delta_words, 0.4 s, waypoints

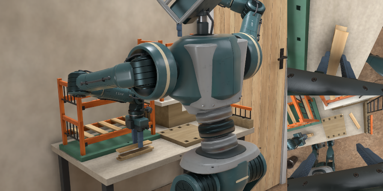R 205 125 1733, 0 100 -1, 79 0 61, 110. L -46 577 1539, 0 100 0, 60 0 -80, 29. Base. Camera 1406, -1 23 97, 100 4 0

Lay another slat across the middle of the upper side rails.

R right 0 L left 3 up 152 near 7 cw 26 tipleft 1 close 11
